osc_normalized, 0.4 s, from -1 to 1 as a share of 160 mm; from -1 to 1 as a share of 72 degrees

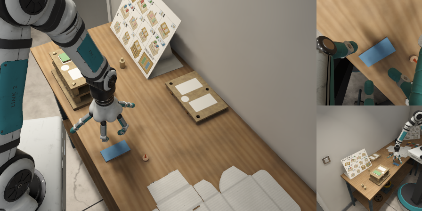R 283 296 113, -1 1 -100, 35 -94 -1, 70, tips 0 -43 146, 113 -36 129, 25 35 146, -26 34 146, -112 -37 129. Base. Camera 306 -334 984, 15 62 -77, 98 -19 4

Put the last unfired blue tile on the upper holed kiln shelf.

[0.057, -0.179, -0.229, 0.000, 0.000, 0.000, 0.12, 0.000, 0.000, 0.000, 0.000, 0.000, 0.000, 0.000, 0.000, 0.000, 0.000, 0.000, 0.000, 0.000, 0.000, 0.000, 0.000, 0.000, 0.000]
